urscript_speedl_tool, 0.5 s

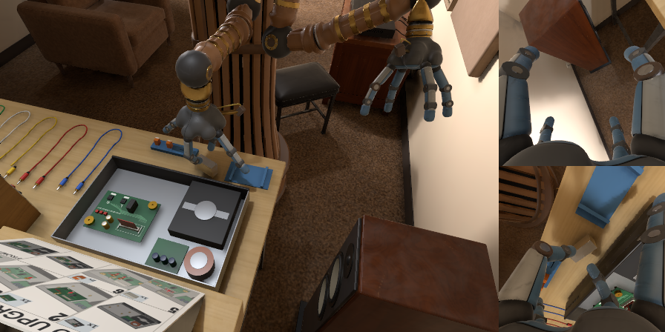R -130 668 589, -3 100 -1, -52 -2 -85, 37, tips 0 -29 179, 144 0 160, 0 28 179, -146 0 157. L 424 524 616, -2 82 -58, -100 0 2, 195, tips 0 110 179, 110 0 179, 0 -110 179, -110 0 179. Base. Camera 753, 0 78 63, 100 0 0

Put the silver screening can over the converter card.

speedl(in_tool([0.000, 0.000, 0.020, 0.03, 0.03, 0.14]), a=5) # right
rq_move(206) # right
set_thumb([0.000, 0.000, 0.000]) # right
set_index([0.000, 0.000, 0.000]) # right
set_middle([0.000, 0.000, 0.000]) # right
set_ring([0.000, 0.000, 0.000]) # right
speedl(in_tool([0.000, 0.000, 0.000, 0.00, 0.00, 0.00]), a=5) # left
rq_move(0) # left
set_thumb([0.000, 0.000, 0.000]) # left
set_index([0.000, 0.000, 0.000]) # left
set_middle([0.000, 0.000, 0.000]) # left
set_ring([0.000, 0.000, 0.000]) # left
set_base([0.000, 0.000, 0.000])
